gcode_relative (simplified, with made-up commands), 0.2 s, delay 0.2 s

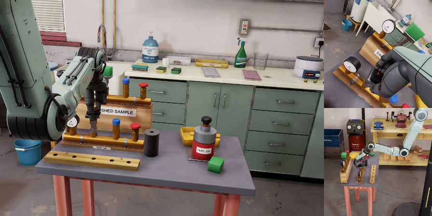R 619 215 134, 0 0 -100, 91 42 0, 38, tips 20 27 148, 31 83 150, 8 83 150, -14 51 67. Base. Camera -210 -403 530, 87 35 -34, 39 -92 5

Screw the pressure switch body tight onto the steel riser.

G91 G1 X0.1 Y-0.1 Z-0.6 A0.0 B0.0 C-7.4 S23.0
